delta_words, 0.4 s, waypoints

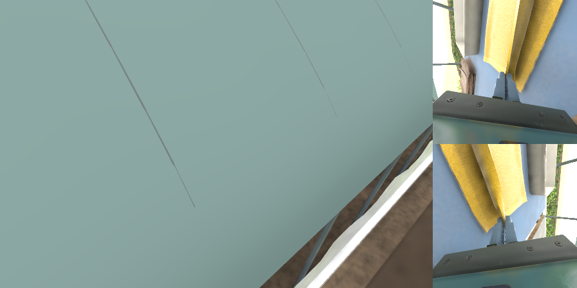R -596 1020 808, 54 60 -59, 41 -80 -45, 4. L -402 1018 997, 55 60 -59, -40 80 44, 3. Base. Camera 1065, 1 66 75, 100 -2 0

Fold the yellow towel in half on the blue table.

R left 6 down 17 away 6 tipaway 1 close 4 L left 6 down 18 away 8 tipaway 1 tipleft 1 close 3 B500500500
